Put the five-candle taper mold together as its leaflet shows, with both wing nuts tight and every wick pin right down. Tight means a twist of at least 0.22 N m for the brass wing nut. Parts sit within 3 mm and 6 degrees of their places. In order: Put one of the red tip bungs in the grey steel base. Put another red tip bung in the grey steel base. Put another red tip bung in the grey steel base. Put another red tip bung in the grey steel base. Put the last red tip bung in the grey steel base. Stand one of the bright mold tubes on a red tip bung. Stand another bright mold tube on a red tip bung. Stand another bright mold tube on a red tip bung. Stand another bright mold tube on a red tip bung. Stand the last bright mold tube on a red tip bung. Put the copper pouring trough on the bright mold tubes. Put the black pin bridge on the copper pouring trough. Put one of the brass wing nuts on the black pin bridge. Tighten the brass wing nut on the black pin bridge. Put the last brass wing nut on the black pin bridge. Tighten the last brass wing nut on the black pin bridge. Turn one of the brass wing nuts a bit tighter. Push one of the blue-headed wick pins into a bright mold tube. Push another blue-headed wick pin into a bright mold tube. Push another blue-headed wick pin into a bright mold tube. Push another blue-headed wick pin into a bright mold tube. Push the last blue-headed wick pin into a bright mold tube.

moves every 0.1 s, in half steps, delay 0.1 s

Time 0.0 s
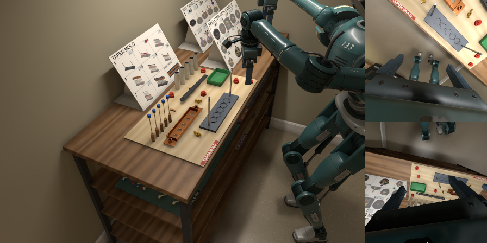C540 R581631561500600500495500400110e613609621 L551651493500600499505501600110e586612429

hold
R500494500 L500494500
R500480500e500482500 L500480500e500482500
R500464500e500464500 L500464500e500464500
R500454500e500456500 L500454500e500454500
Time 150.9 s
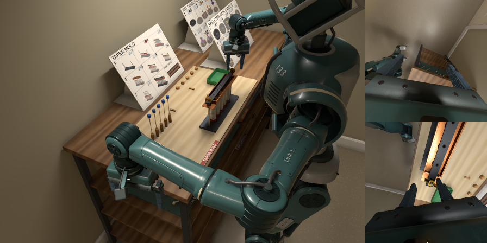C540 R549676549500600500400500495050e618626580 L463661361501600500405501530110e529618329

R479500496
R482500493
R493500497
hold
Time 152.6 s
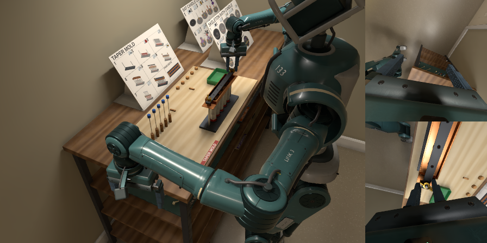C540 R546678549500600500400500496023e614625580 L463661361501600500405501530110e529618329

hold
hold
R502500500500504500500
R502500500500528500500
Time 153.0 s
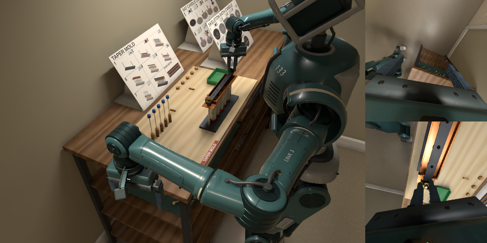C540 R545678549499600500400499496015e614625580 L463661361501600500405501530110e529618329

R502500502500554498500
R502500502500564498500
R502500502500566500500
R502500502500568500500
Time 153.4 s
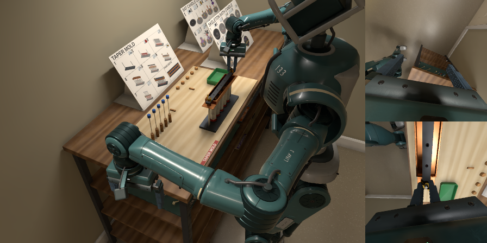C540 R545678549500600500404500528015e614625580 L463661361501600500405501530110e529618329

R502500500500568500500
R502498500500568500500
R502498500500568500500
R502498502500568500500
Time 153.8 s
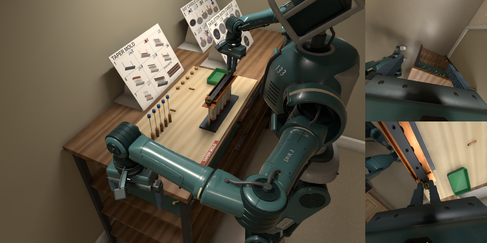C540 R545678549500600500429500570015e614625580 L463661361501600500405501530110e529618329

R502498500500568500500
R502498500500568500500
R502498500500566500500
R502498500500566500500
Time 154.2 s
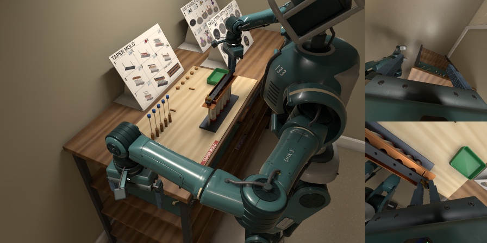C540 R545678549499600500472500596015e614625580 L463661361501600499405501530110e529618329

R502498500500568500500
R502498500498568500500
R502498500498568500500
R502498500500568498500
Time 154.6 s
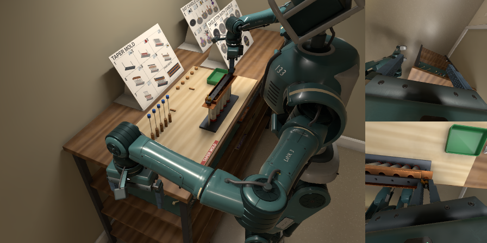C540 R545678549499600500521500598015e614625580 L463661361501600500405501530110e529618329

R502498500500568498500
R502498500500568500500
R502498500500566500500
R502498500500566500500
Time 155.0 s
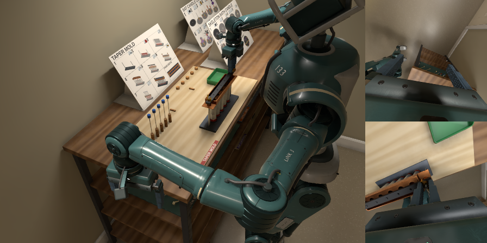C540 R545678549500600500566500576015e614625580 L463661361501600500405501530110e529618329

R502498500500568500500
R502498500500568500500
R502498500500568500500
R502498500500568500500
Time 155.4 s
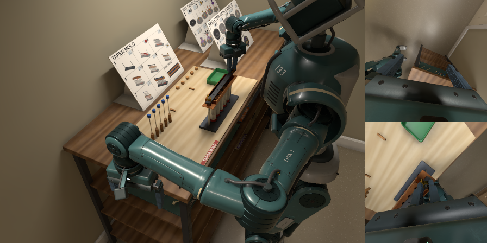C540 R545678549500600500593500535015e614625580 L463661361501600500405501530110e529618329

R502498500500568500500
R502498500500568500500
R502498500500568500500
R502498500500570500500
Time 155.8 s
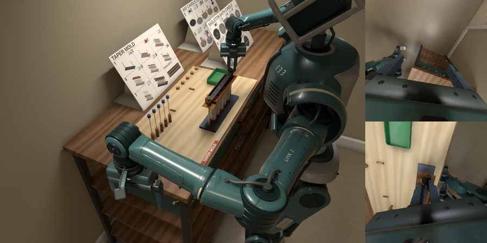C540 R545678549500600500599500487015e614624580 L463661361501600500405501530110e529618329

R502498500500566500500
R502498500500542500500
hold
R502498500500506500500
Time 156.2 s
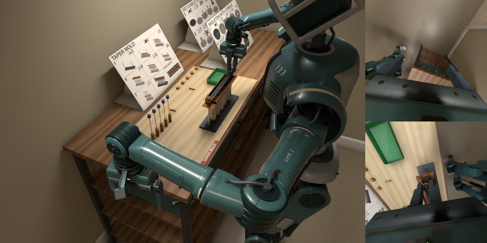C540 R545678549500600500586500449015e614624580 L463661361501600500405501530110e529618329

hold
R502498500500504500531
hold
hold
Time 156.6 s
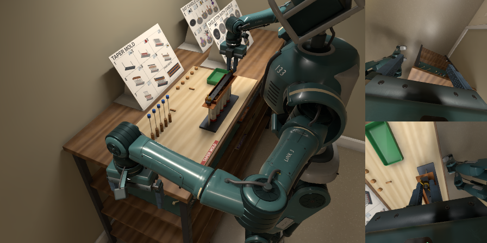C540 R546678549500600500585500447023e614624580 L463661361501600500405501530110e529618329

hold
hold
hold
R500500500500494500500
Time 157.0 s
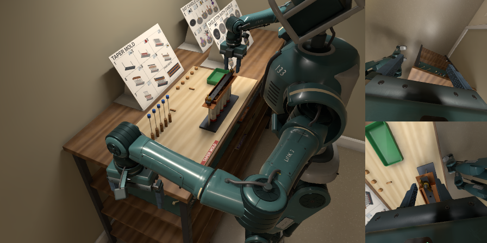C540 R546678549500600500584500446046e615624580 L463661361501600500405501530110e529618329

R500500500500456500500
R500500500500418500500
R500500500500400500500
R500500500500396500500
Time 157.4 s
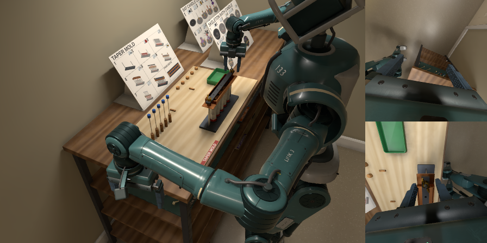C540 R546678549500600500599500485046e615624580 L463661361501600500405501530110e529618329

R500500500500396500500
R500500500500396500500
R500500500500396500500
R500500500500396500500
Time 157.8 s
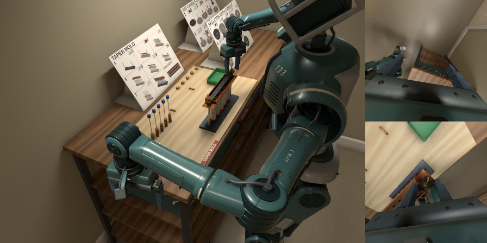C540 R546678549500600500581500559046e615624580 L463661361501600500405501530110e529618329

R500500500500394500500
R500500500500394500500
R500500500500396500500
R500500500500396500500
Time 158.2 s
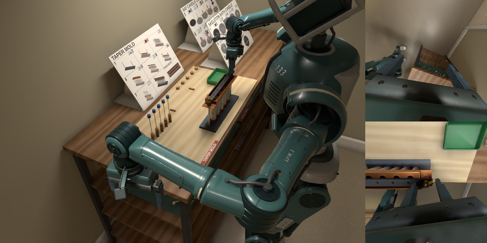C540 R546678549500600500515500599046e615624580 L463661361501600500405501530110e529618329

R500500500500396500500
R500500500500396500500
R500500500500396500500
R500500500500402500500
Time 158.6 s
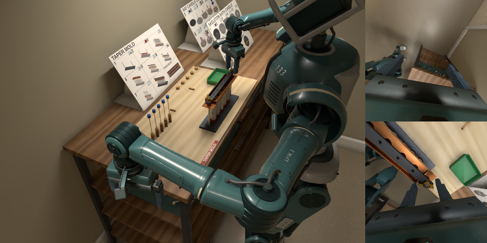C540 R546678549500600500441500581046e614624580 L463661361501600500405501530110e529618329

R500500500500438500500
hold
hold
hold
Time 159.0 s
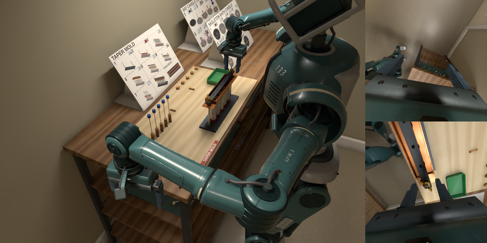C540 R546678549500600500416500554046e614624580 L463661361501600500405501530110e529618329

R500500500500500500460
R500500500500500500460
R500500500500500500460
hold
hold
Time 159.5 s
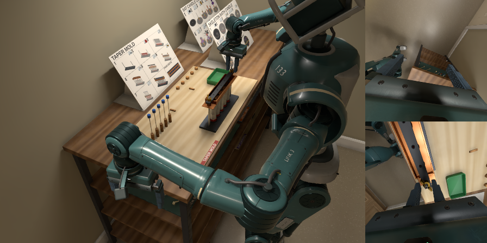C540 R546678549500600500416500554023e614624580 L463661361501600500405501530110e529618329

hold
hold
hold
R502500500500508500500
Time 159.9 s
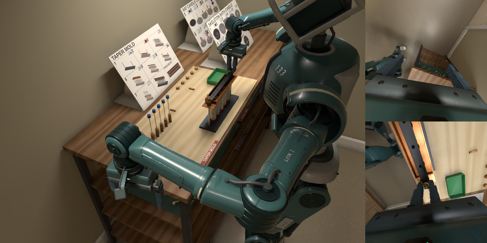C540 R545678549500600500415500553016e614624580 L463661361501600500405501530110e529618329

R502500500500516500500
R502500500500524500500
R502500500500528500500
R502500500500528500500
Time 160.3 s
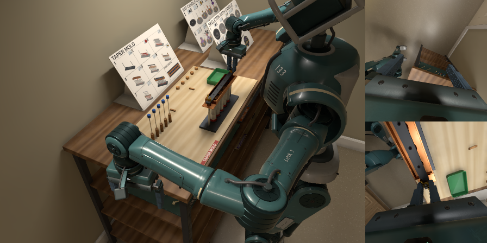C540 R545678549500600500422500563015e614624580 L463661361501600500405501530110e529618329

R502500500500526500500
R502500500500528500500
R502500500500528500500
R502500500500528500500
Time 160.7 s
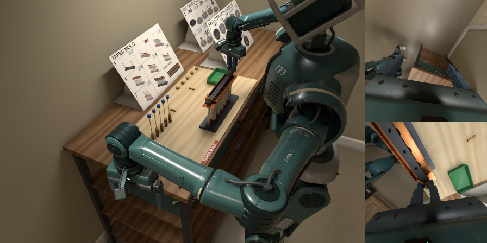C540 R545678549500600500432500573016e614624580 L463661361501600500405501530110e529618329

R502500500500528500500
R502500500500528500500
R502500500500530500500
R500500500500500500500
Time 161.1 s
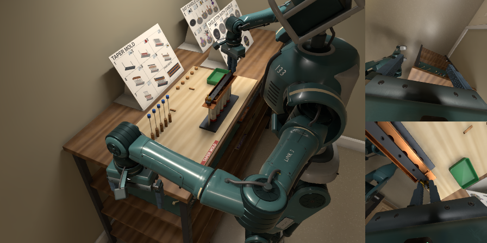C540 R545678549500600500444500583016e614624580 L463661361501600500405501530110e529618329

hold
hold
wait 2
R500500500500504500500
R500500500500522500500
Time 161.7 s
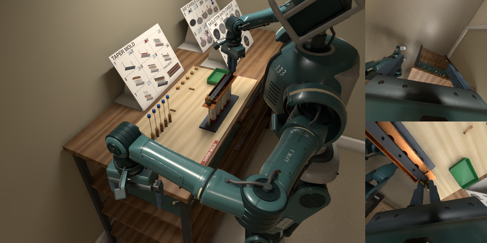C540 R545678549500600500442500582015e614624580 L463661361501600500405501530110e529618329

R500500500500540500500
R500500500500534500500
R500500500500518500500
hold
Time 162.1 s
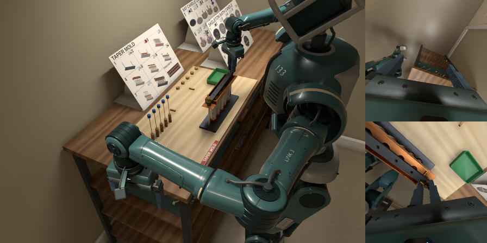C540 R545678549500600500457500590016e614624580 L463661361501600500405501530110e529618329

hold
R500500500500508500515
R500500500500508500514
hold
hold
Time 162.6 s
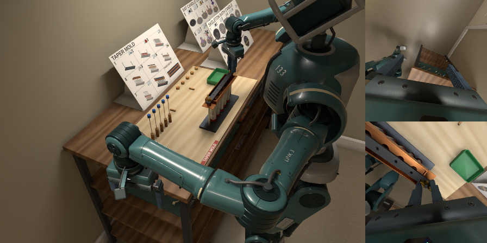C540 R545678549500600500459500591026e614624580 L463661361501600500405501530110e529618329

R500486500500498500500
R500460498500494500500
R488452476500482500500
R469466440500464500500
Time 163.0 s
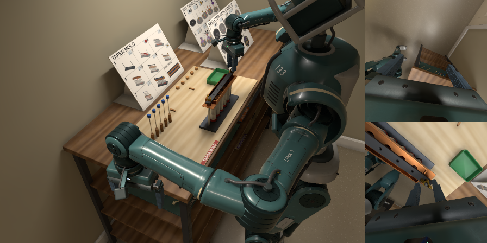C540 R545674549500600500458500591030e614624580 L463661361501600500405501530110e529618329

R455484417500452500504
R449494408500448500500
R447498406500446500500e373512492
R449500406500446500500
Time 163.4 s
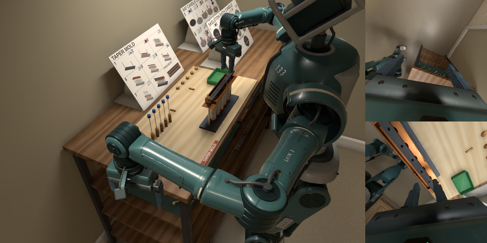C540 R537669533500600500431500573034e593627582 L463661361501600499405501530110e529618329

R449500406500448500500
R449500406500448500500
R449500406500446500500
R449500406498446500500
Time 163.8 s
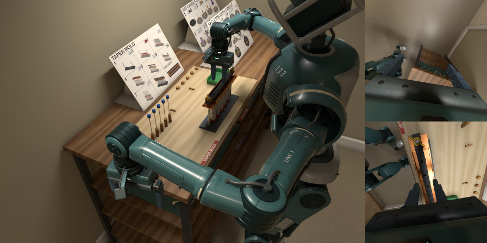C540 R526669512500600501408500540034e565629575 L463661361501600499405501530110e529618329

R457508420498456500500
R472522444498470500500
R485526470498482502500
hold
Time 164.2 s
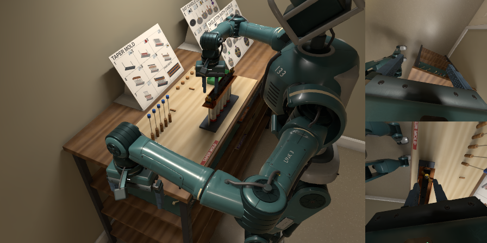C540 R517671495500600500400500508034e547631563 L463661361501600499405501530110e529618329

R500502498500500500500
R500500500
hold
R500508502
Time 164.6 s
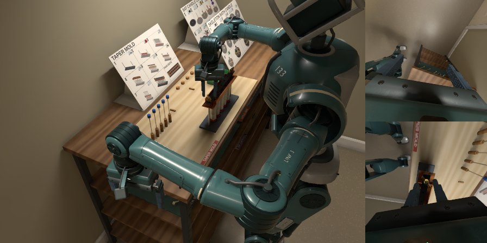C540 R516673494500600500400500504034e546632562 L463661361501600500405501530110e529618329

R500520500
R500526500
R500520500
R500512500
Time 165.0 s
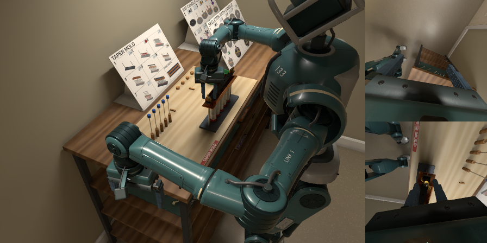C540 R516677494500600500400500505034e547633562 L463661361501600500405501530110e529618329

R500506500
hold
hold
R500500500500500500466
hold
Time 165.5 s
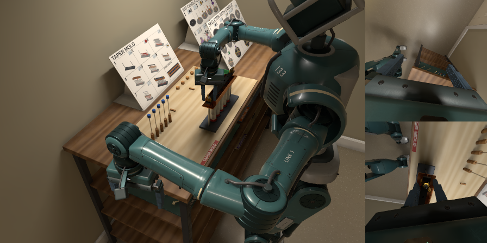C540 R516678494500600500400500505034e547634562 L463661361501600500405501530110e529618329

hold
hold
hold
hold
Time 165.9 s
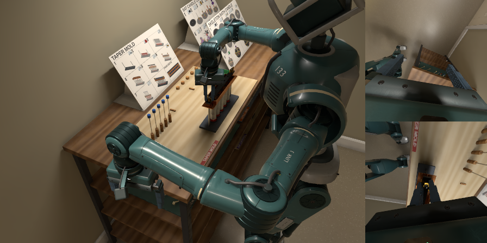C540 R516678494500600500400500505015e547634562 L463661361501600500405501530110e529618329

R500500500500514500500
R500500500500542500500
R500500500500562500500
R500500500500568500500
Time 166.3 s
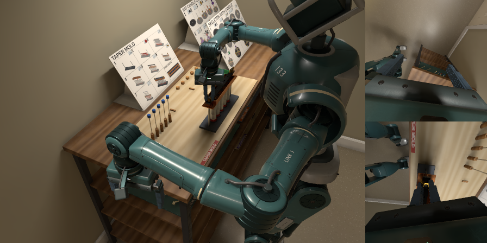C540 R516678494500600500403500523015e547635562 L463661361501600500405501530110e529618329

R500500500500560500500
R500500500500544500500
R500500500500532500500
R500500500500528500500
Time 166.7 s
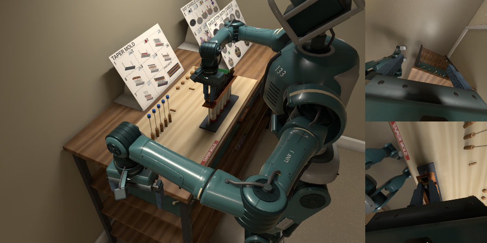C540 R516678494500600500416500554016e547635562 L463661361501600500405501530110e529618329

R500500500500528500500
R500500500500528500500e500490500
R500500500500526500500
R500500500500496500500e500504500
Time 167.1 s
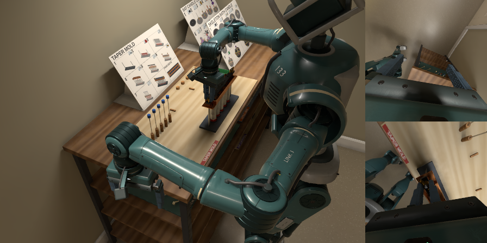C540 R516678494500600500426500567016e547634562 L463661361501600500405501530110e529618329

hold
hold
hold
hold
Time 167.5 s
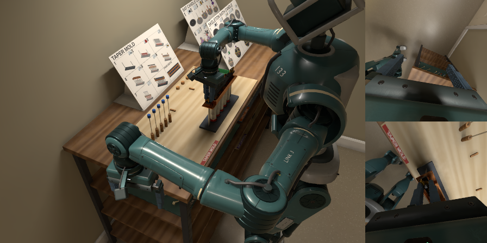C540 R516678494500600500425500566015e547635562 L463661361501600500405501530110e529618329

R500500500500522500500
R500500500500540500500
R500500500500534500500
hold
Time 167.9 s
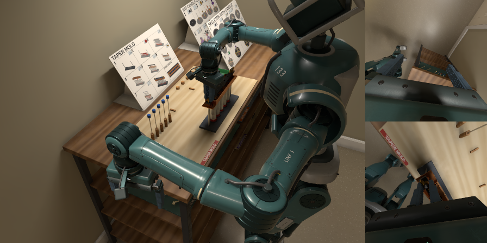C540 R516678494500600500434500575016e547635562 L463661361501600500405501530110e529618329

hold
R500500500500506500515
hold
hold
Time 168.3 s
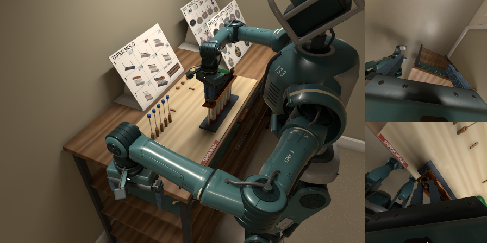C540 R516678494500600500438500578020e547635562 L463661361501600500405501530110e529618329

hold
R500496500
R498474500500498500500
R491452495500496500500e489462496
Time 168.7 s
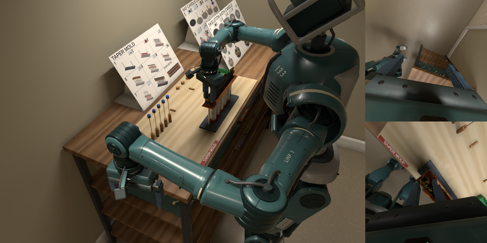C540 R516678494500600500439500579031e547635562 L463661361501600500405501530110e529618329

R459460485500496500500e471454477
R422480475500498500497e458474461
R403496470e452488450
R399504469
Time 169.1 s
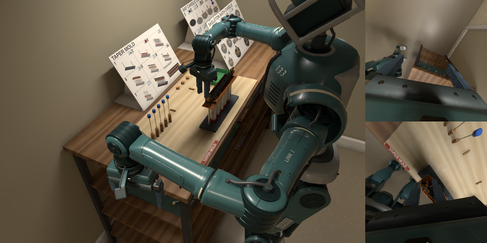C540 R508670491500600500437500578030e542628557 L463660361501600500405501530110e529618329

R399506469
R399506469500502502500
R399506469
R399506467
